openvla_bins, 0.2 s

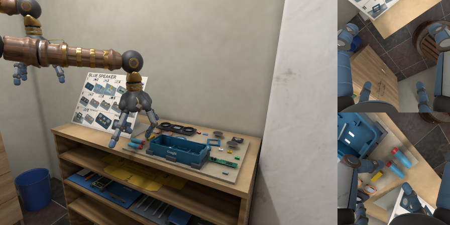R -125 82 793, 3 93 36, -87 -15 47, 68, tips 0 -44 176, 146 0 157, 0 44 177, -140 0 163. L -569 -154 867, -1 96 29, 95 10 -29, 195, tips 0 110 179, 110 0 179, 0 -110 179, -110 0 179. Camera 373, 1 -96 -29

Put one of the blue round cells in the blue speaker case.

126 128 129 128 128 128 89 128 128 128 128 128 128 128 128 128 127 128 127 128 128 128 128 128 128 255 128 128 128 128 128 128 128 128 128 128 128 128
